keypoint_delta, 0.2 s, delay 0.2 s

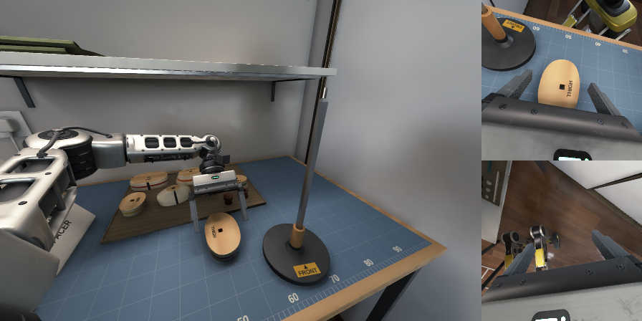R 414 245 -32, 0 100 0, 88 0 -47, 110. L -46 297 300, 23 69 -68, -95 0 -32, 109. Base. Head 28 24. Camera 1106, 0 41 91, 100 0 0

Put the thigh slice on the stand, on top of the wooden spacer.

R500500500 L499536500501500499501499500 B500500500 E500501
